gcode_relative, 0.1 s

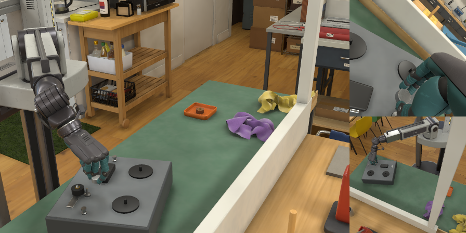R 551 -461 139, -1 -1 -100, 99 -12 -1, 18, tips 15 29 122, 24 62 123, 6 62 122, -8 28 69, -16 30 59. Base. Camera 1106 -1296 777, -33 84 -43, 93 36 -1

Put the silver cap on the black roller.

G91 G1 X-4.8 Y-2.2 Z0.0 A-0.1 B0.1 C9.1 S3.5
M100 (ring) 0.1 0.2 -1.0
